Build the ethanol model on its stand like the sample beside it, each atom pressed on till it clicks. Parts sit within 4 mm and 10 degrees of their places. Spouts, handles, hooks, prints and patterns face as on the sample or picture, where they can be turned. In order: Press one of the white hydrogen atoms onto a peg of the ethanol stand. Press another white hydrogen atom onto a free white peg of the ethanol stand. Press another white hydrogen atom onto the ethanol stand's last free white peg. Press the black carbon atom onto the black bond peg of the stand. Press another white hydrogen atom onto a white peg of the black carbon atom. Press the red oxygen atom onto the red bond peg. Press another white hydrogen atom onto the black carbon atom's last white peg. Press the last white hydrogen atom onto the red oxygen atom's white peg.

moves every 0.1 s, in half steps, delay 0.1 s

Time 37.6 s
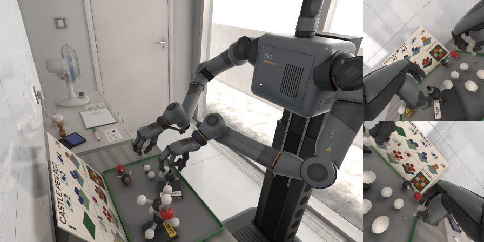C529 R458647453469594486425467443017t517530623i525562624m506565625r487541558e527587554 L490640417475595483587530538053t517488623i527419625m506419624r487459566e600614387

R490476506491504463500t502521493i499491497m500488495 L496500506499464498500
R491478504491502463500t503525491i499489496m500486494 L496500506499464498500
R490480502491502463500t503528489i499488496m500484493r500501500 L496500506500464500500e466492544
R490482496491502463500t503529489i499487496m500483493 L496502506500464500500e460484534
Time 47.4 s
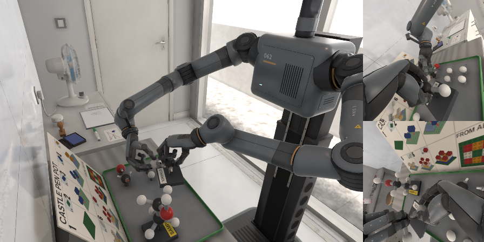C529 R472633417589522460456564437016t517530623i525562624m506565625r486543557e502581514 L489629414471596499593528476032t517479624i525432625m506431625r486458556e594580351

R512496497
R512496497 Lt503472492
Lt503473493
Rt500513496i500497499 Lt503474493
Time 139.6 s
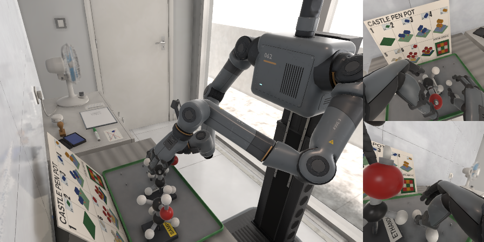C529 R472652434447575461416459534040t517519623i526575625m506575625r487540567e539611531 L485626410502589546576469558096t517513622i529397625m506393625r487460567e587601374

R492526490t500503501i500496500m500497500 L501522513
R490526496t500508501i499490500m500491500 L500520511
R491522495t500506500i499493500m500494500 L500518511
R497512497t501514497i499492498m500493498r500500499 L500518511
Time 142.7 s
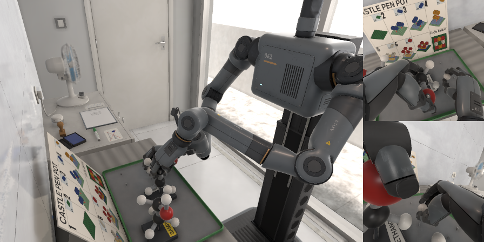C529 R468652432452578460413462531019t517529623i525564625m506565624r486543556e536611529 L486634415503588547575468557087t517503624i528400625m506400625r486457556e587603378

R462472498504482468500t502523492i499489496m500489495e462466518 L499504498497504503500
R464474495504482466500t502524492i499488496m500488495e459468510 L498504496497512503500
R467476492505482465500t503527490i499486495m500486494e456466503 L500504494497520503500
R468478489505482465500t503531488i499485495m500485494e453464495 L500504494497528503500t502442491i498528503
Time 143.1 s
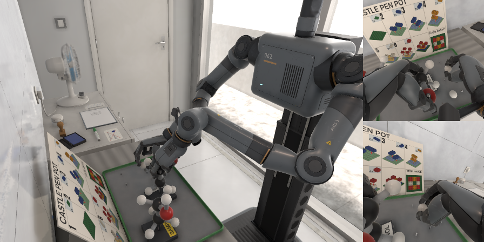C529 R463647431473587458404479519019t517529623i525564625m506565624r486543556e527604533 L486634415504588546577468555087t518503624i528400625m506400625r486457556e587603377

R470480484504484466500e452462487 L501504491497534503500t500442491i498528503
R470480480505484465500t503530488 L501504487499538503500i498528503
R472482475505484465500t504528489i499486495 L500504485499540503500t498442491i498528503
R475482469505484465500t504527490i499487495m500486494 L500504483499540503500i498528503
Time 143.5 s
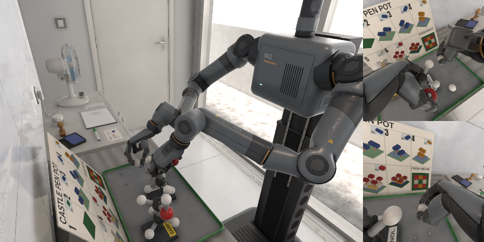C529 R457642428504592460400506503018t517529623i525563625m506565624r486543556e517596530 L486634414515589544588468535087t522503624i528400625m506400625r486457556e586600374

R477484464504484466500t503525491i499487496 L498506486499540503500t497442491i499528503
R479484459504484466500t503524491i499488496m500487495 L497506486499542503500i499528503
R485484452503484464500t503524492m500488495 L495506489501542502500t496442491i499528503
R488482444503484464500t503523492 L495506489501542502500i499528503
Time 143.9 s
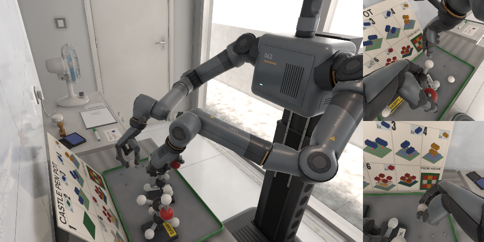C529 R453638420532588466405530490019t517529623i525564625m506565624r486543556e508589519 L487634411526589538594468510087t521503624i528400625m506400625r486457556e584596371

R494484438504486468500i499488496 L496506491501544502500t496442491i499527503
R500486435502488473500t503522492 L494506491501544502500i499527503
R502490447501492480500 L494506491502542504500i499527503
R504492462502496488500t502523492 L494506491502542504500t497442491i499527503
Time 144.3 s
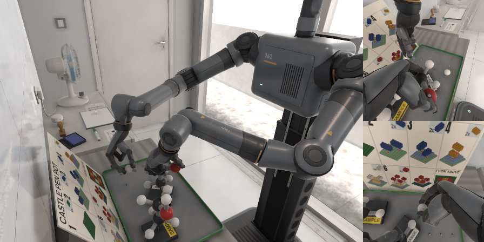C529 R453634409553580472415550482019t517529623i525564625m506565624r486543556e503583500 L487634409535588531593467486087t520503624i528400625m506400625r486457556e579591370

R504496477501498493500t502522493i499489497 L494506491501540502500t496442491i499527503
R500500485501498497500t502518494i499491497m500491496 L493506494501536502500i499527503
R497502493 L492508497502530504500i499527503
L495508498503522503500t497452496i500521503m500522499
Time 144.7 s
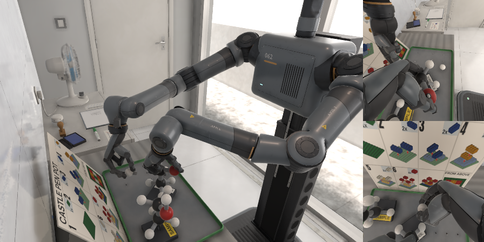C529 R455632402561575476421557479019t517529623i525564625m506565624r486543556e503580491 L486634407543588519586467460087t518503624i528400625m506400625r486457556e574587372

Rt502520494i499490497m500490496 Lt498481502i500508502m500508501
Rt502522493i499489497m500489496 Lt501500500i500499500m500499500
Rt502523492m500488495 Lt500501500i500499500
Lt499500500i500499500m500497500
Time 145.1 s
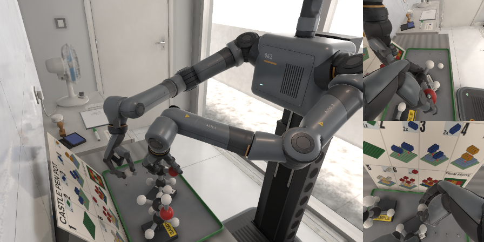C529 R455632402561575476421557479019t517529623i525564625m506565624r486543556e503580491 L486634406544588516582468453090t519506624i529399625m506400626r486457556e572586373

Rt502522492i499489496 L500504500501504502500t498499500i500499499m500497500
R501500497 Lt498502499i500498499m500496500r500500501
Rt502521493 L502502499t498504499i500496499m500496500r500501505
Lt498504499i501495498m500497499r500503507
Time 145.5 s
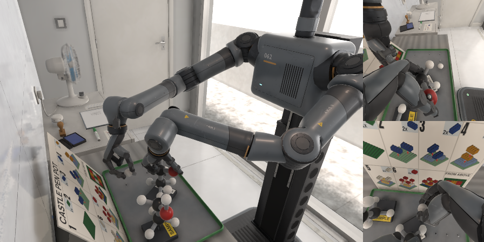C529 R455632402561575476421557479019t517529623i525564624m506565624r486543556e503580491 L485634406543589516582469452096t519509623i529398625m506397626r486457557e572586373

R500500500t503523492 Li501494498m500498499r500502507
Lr500501505
Li500495498r500500503
L500500500i500499500r500500502
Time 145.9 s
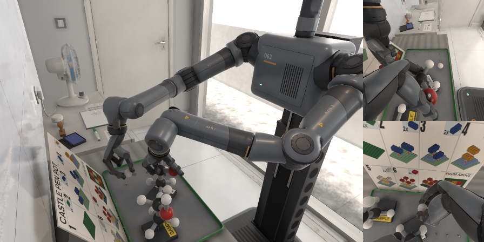C529 R455632401561575476421557479019t517529623i525564624m506565624r486543556e503580491 L486635406543589516582469451096t517513622i529393623m506393625r487459564e572586373

Li500501500
R499500503
L499500503i500501500
hold
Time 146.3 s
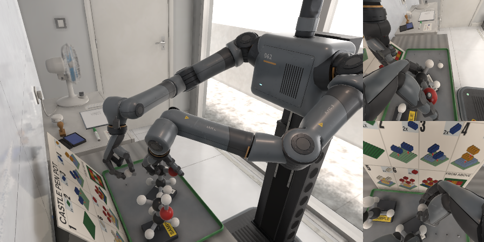C529 R455633401561575476421557479019t517529623i525564624m506565624r486543556e503580491 L486635406543589516582469451096t517513622i529394623m506393625r487459566e572586373

hold
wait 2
L500498500
L497490497
L492480497
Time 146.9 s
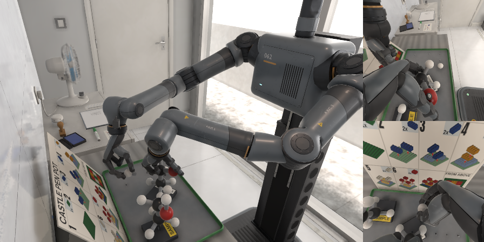C529 R455633401561575476421557479019t517529623i525564624m506565624r486543556e503580491 L486635406543589516582469451096t517513622i529394623m506393625r487459566e572586373

L487472494
L483466494
L485468495
L490476496
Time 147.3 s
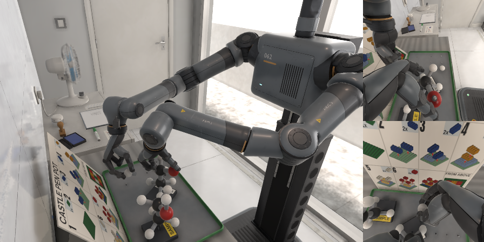C529 R455633401561575476421557479019t517529623i525564624m506565624r486543556e503580491 L482628405543589516582469451096t517513622i529394623m506393625r487459566e569583373

L494488496
hold
hold
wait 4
R502498499
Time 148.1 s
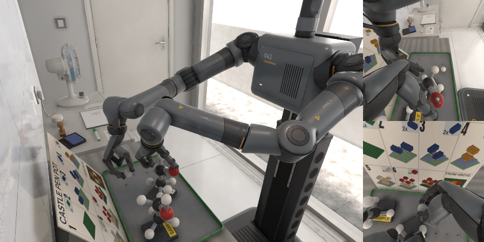C529 R455633402561575476421557479019t517529623i525564624m506565624r486543556e503580491 L481626405543589516582469451096t517513622i529394623m506393625r487459566e568581374

hold
hold
hold
L498490501498496501500
L498480501497490503500
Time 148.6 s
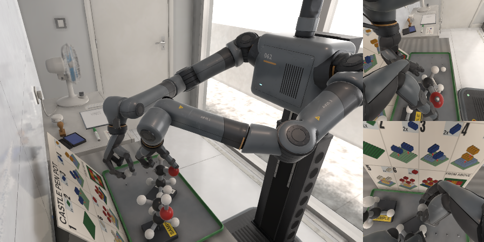C529 R455632401561575476421557479019t517529623i525564624m506565624r486543556e503580491 L481626405543589516582469451096t517513622i529394623m506393625r487459566e568581374

L500476500497482508500e522502474
L505476502494476513500e533512469
L510476503493472516500
R502500499 L508476503494468517500
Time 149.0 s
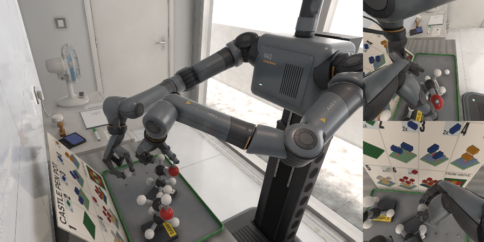C529 R455632401561575476421557479019t517529623i525564624m506565624r486543556e503580491 L481622405536592518589472463096t517513622i529394623m506393625r487459566e572582369

L509478505494468517500
R502500499499500498500 L509480505493470516500
R510496498498498496500 L509482505494470517500
R522492495500494494500 L509484505494468517500
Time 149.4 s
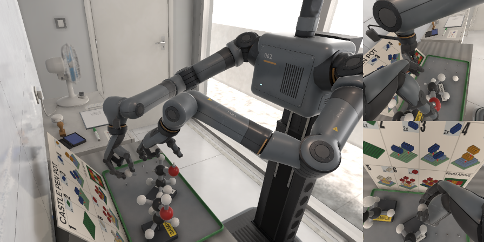C529 R455632401561575476421557479019t517529623i525564624m506565624r486543556e503580491 L482617406521596519597482483096t517513622i529394623m506393625r487459566e580587365

R530486488500488489500 L510486504492468518500
R530478479501484487500 L510486504493470520500
R528478478505484485500 L510486503495472519500
R526484483505486485500 L507488501495472519500
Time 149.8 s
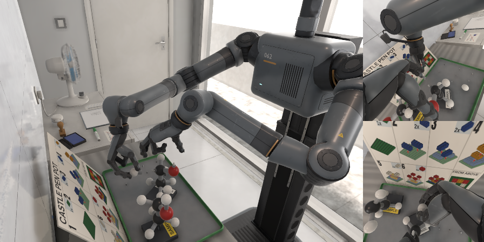C529 R460630400567571479426562474019t517529623i525564624m506565624r486543556e503578488 L483614407504598517600495507096t517513622i529394623m506393625r487459566e586592364

R522492495504492490500 L507490501493470520500
R519500505502496495500 L508492503493470520500
R514502507 L509492505496470521500
R509502505 L506492504496472521500
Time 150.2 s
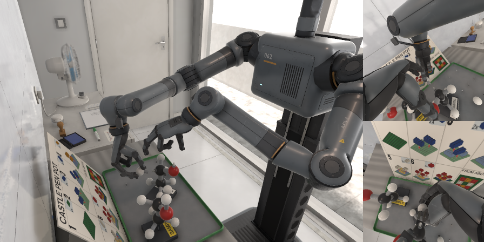C529 R466627398575566488434569470019t517529623i525564624m506565624r486543556e503576484 L485611407483598510594513531096t517513622i529394623m506393625r487459566e591597366

L505494502497476519500e509516511
L504498498498480516500
L504500498499484513500
L503500501499490509500
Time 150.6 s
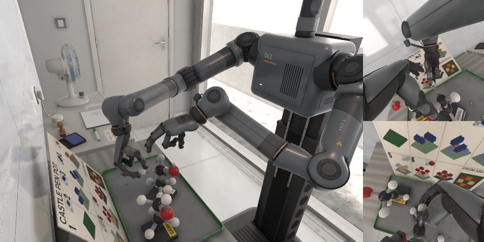C529 R467628398575565488435569470019t517529623i525564624m506565624r486543556e503577485 L485610407469595504585525546096t517513622i529394623m506393625r487459566e593601369

L501500502498494505500
hold
hold
hold
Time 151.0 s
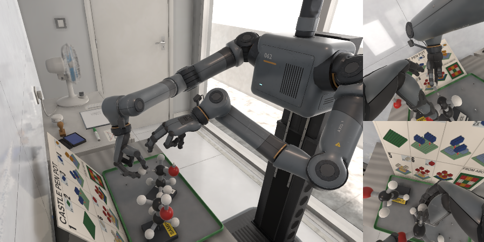C529 R467628398575565488435569470019t517529623i525564624m506565624r486543556e503577485 L485610407463593501580531552096t517513622i529394623m506393625r487459566e594602371

hold
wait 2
R501500502501498502500
R503502503
R507504506501498502500
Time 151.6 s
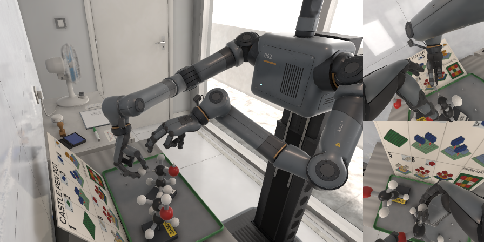C529 R467628398574566489434569469019t517529623i525564624m506565624r486543556e503577485 L485610407464593501580531552096t517513622i529394623m506393625r487459566e594602371

R507504506
R509504505498498501500
R509504507
R509504507500500500500
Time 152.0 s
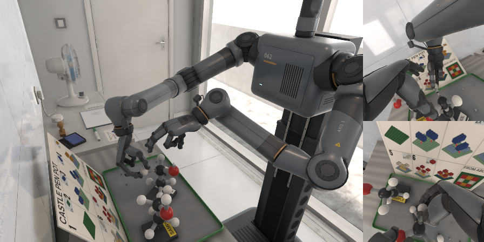C529 R469629400574566490434568468019t517529623i525564624m506565624r486543556e503579488 L485610407464593501580531552096t517513622i529394623m506393625r487459566e594602371

R509502505
R509504505e496500512
R506502504
R503500503
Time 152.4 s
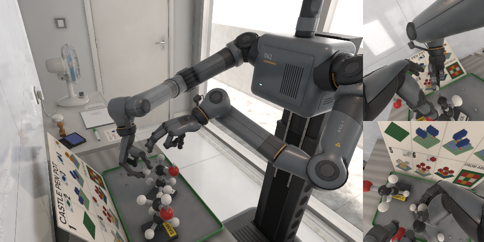C529 R470629401574566490434568468019t517529623i525564624m506565624r486543556e503580490 L485610407464593501580531552096t517513622i529394623m506393625r487459566e594602371

hold
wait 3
Rt501512497i500494499m500494498
Rt501500500i500499500m500499500
Rt500499500i500501500m500501500
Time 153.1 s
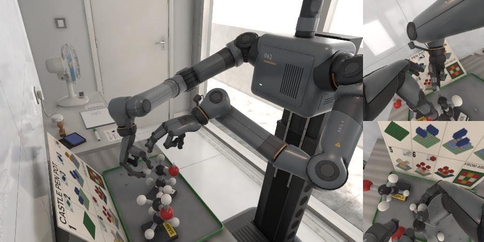C529 R471629401574566490434568468019t517529623i525564624m506565624r486543556e503580491 L485610407464593501580531552096t517513622i529394623m506393625r487459566e594602371

Rt500499500i500501500m500502500
Rt500499500i500502500m500502500
Rt500498500i500503500m500503500
Rt500493500i501508500m500506500r500499504
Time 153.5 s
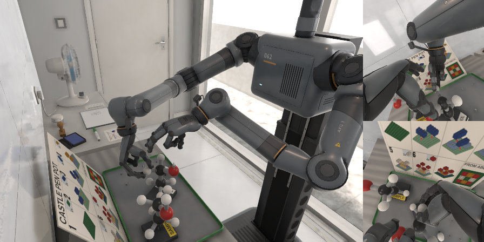C529 R471629401574566490434568468023t517527623i525566625m506568625r486543556e503580491 L485610407464593501580531552096t517513622i529394623m506393625r487459566e594602371

Rt500494500i501507500r500499505
Ri500504500m500503500r500499505
Rr500499505
R494494500r500499505 L498508501498498501500
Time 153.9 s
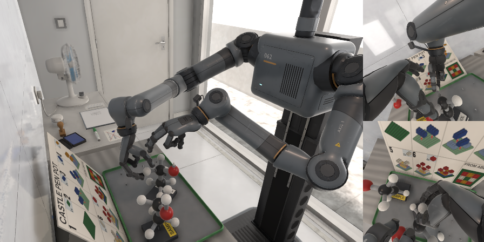C529 R471629401574566490434568468036t517521623i526573625m506573625r487542561e503580491 L485610407464593501580531552096t517513622i529394623m506393625r487459566e594602371

R482484503r500499504 L492522501496496500500
R472478511500498504500t500498500i500502500m500502500r500499503 L486538502
R470484527498494512500 L478550500
R478498541497490520500 L478552500503502501500e500504504
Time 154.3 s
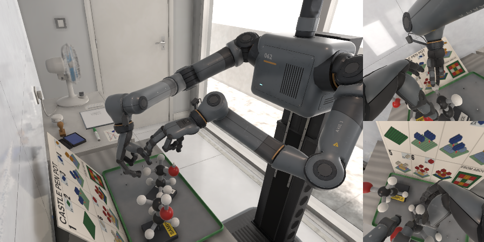C529 R468627402573567490434567468037t517520623i526573625m506574625r487540566e502578491 L484615407464593498579532552096t517513622i529394623m506393625r487459566e593603372

R491514553496486528500 L483540500e503500501
R505522556496484532500 L491526499503502501500e503500501
R515524552496482532500 L496516502
R521524547496482532500 L498508501
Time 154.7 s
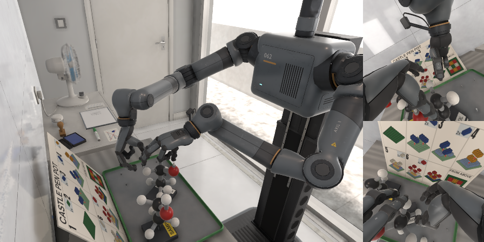C529 R464629412559580494425552460040t517519623i526575625m506575625r487540567e502581505 L480624407463593500580531552096t517513622i529394623m506393625r487459566e593603373

R522522543494482533500
R525522540494480533500
R527522539494480533500
R528520536494482533500
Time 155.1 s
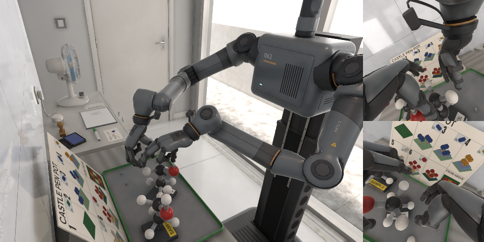C529 R468634422538592496421530447040t517519623i526575625m506575625r487540567e506585522 L480625407463593500580531552096t517513622i529394623m506393625r487459566e593604373

R529520534495482530500
R531520528495482530500
R530518527493480531500
R533518528491480532500
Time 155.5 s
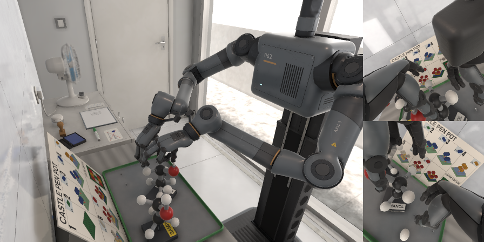C529 R473639430515599495424508436040t517519623i526575625m506575625r487540567e513587535 L480625407463593500580531552096t517513622i529394623m506393625r487459566e593604373

R533518528493482531500 L500500500
R534520525494482533500
R534520521492480533500
R534520519491480532500
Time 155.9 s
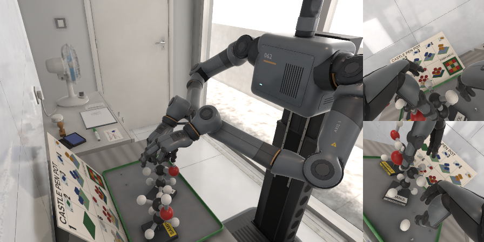C529 R479642435491599489434486427040t517519623i526575625m506575625r487540567e522590547 L480625407463593500580531552096t517513622i529394623m506393625r487459566e593604373

R534520519491480532500
R533520517492482529500
R529520512493484526500
R523520508494488522500
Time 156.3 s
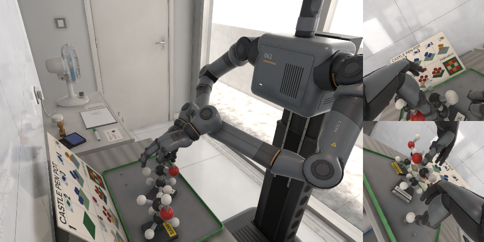C529 R485646439471593480450467420040t517518623i526575625m506575625r487540567e535594554 L480625407463593500580531552096t517513622i529394623m506393625r487459566e593604373

R515518505495492515500
R508516503497494510500
R503512501
R500510500
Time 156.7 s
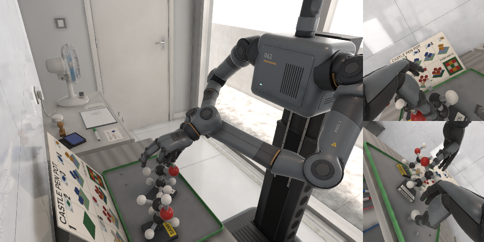C529 R488649440460588475460459418040t517518623i526575625m506575625r487540567e545599556 L480625407463593500580531552096t517513622i529394623m506393625r487459566e593604373

R500504500498500501500
R500500500
hold
hold
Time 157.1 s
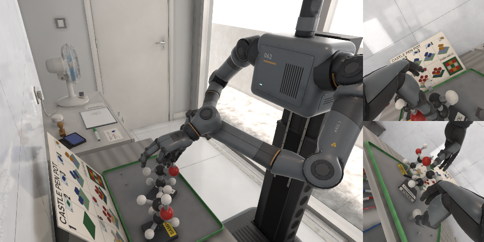C529 R488651440460588474461458419040t517518623i526575625m506575625r487540567e547600555 L480625407463593500580531552096t517513622i529394623m506393625r487459566e593604373

hold
R492508501 L497512499
R485516500500502500500 L494522500
R484522498 L492526501
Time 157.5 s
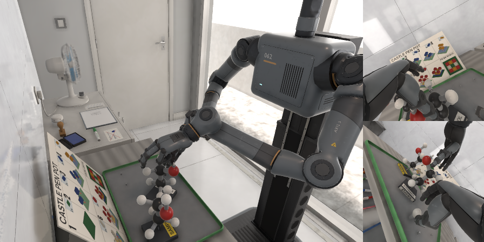C529 R487652441459588474460458419040t517518623i526575625m506575625r487540567e547600555 L479626406463593500580531552096t517513622i529394623m506393625r487459566e593604373

R488526498t500503500i500497500m500497500 L492524501
R492526497t500508500i499491500m500492500 L492522501
R495522498t500512500i499488500m500488500 L492518501
R497512499t500505499i500497499m500497499 L494516500
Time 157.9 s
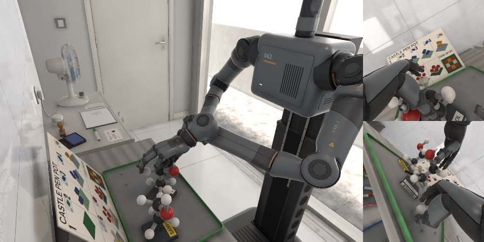C529 R484657440459588474460458419030t517523623i526569625m506570625r487540567e548604552 L477631407463593500580531552096t517513622i529394623m506393625r487459566e593605375

Rt502521494i499490497m500490496r500501498 L494516500
Rt504537484i499481493m500483492r500500497 L494516500
Rt506546475i498474490m500476489 L496512500t500497501i499508502m500503500
Rt506544476r500500497 L498506501t500492502i499514502m500508500
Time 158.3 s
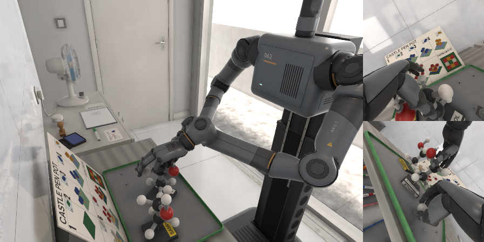C529 R484658440459588474460457419018t517531622i525565624m506566624r487540565e549605551 L476635407463593500580531552096t517513622i529394623m506393625r487459566e592605376

Rt507544475i498475489m500476488r500500497 L501502502t500489502i498516501m500512500
Rt507542477i498476490m500477489r500500497 L503502501t500486501i499512500m500512500
R497498499t507538480i498478491m500479490r500500497 Lt500488500i500498500m500512500
R497488499t506534484i498481493m500481492r500500497 Lt500489502i500505501m500503500r500500499
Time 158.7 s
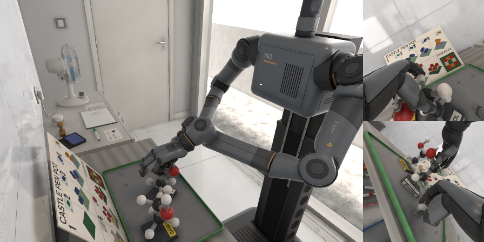C529 R484658440459588474460458419017t516531622i525564624m506566624r487540561e549605551 L476636407463593500580531552080t517503623i528408624m506405625r487459566e592605377

R497474499t505530487i499483494m500483493 Lt501471502i499517501m500512500r500500497
R497466499t504527489i499485495m500485494r500501498 L500498500t502451496i498528499m500522498
R497464499t504525490i499486495m500486494r500501498e472476516 Lt503445491i498530497m500526496r500500497
R494470496499500498500t503523492i499487496m500487495 Lt504445490i498531497m500527496r500500497
